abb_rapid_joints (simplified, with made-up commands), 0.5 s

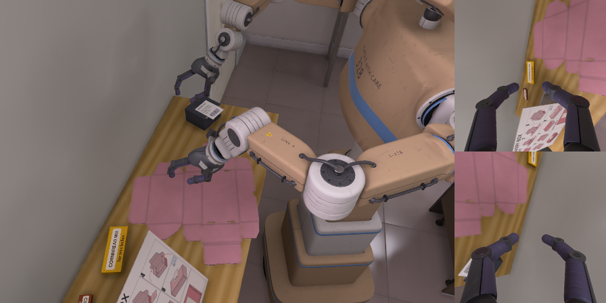R joints 92 27 -99 83 -52 -23 138, 599 -176 333, 61 14 -78, 79 0 62, 39, tips 0 -28 146, 0 28 146. L joints 88 23 -90 79 -59 -28 137, 600 158 333, 61 -13 -78, -79 -2 -61, 39, tips 0 28 146, 0 -27 147. Torso joints 685. Base. Camera 509 687 1067, -4 -64 -77, -100 5 1
T_ROB_R: MoveAbsJ [92.4,26.9,-99.1,83.0,-52.3,-22.8,138.0], v10, fine, tool0;
T_ROB_R: g_MoveTo 39.2;
T_ROB_R: Set_thumb [0.0,-28.1,146.1];
T_ROB_R: Set_index [0.0,27.7,146.1];
T_ROB_L: MoveAbsJ [87.6,22.6,-89.8,79.5,-58.5,-28.2,136.8], v10, fine, tool0;
T_ROB_L: g_MoveTo 39.1;
T_ROB_L: Set_thumb [0.0,28.3,146.1];
T_ROB_L: Set_index [0.0,-27.3,146.9];
Set_torso [684.5];
Set_base [0.0,0.0,0.0];

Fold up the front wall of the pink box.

T_ROB_R: MoveAbsJ [92.3,26.8,-99.1,82.8,-52.3,-22.8,137.9], v40, fine, tool0;
T_ROB_R: g_MoveTo 39.3;
T_ROB_R: Set_thumb [0.0,-28.3,146.2];
T_ROB_R: Set_index [0.0,28.1,146.2];
T_ROB_L: MoveAbsJ [87.5,22.6,-89.8,79.4,-58.4,-28.1,136.7], v30, fine, tool0;
T_ROB_L: g_MoveTo 39.4;
T_ROB_L: Set_thumb [0.0,29.0,146.5];
T_ROB_L: Set_index [0.0,-27.7,147.0];
Set_base [6.1,17.9,0.2];
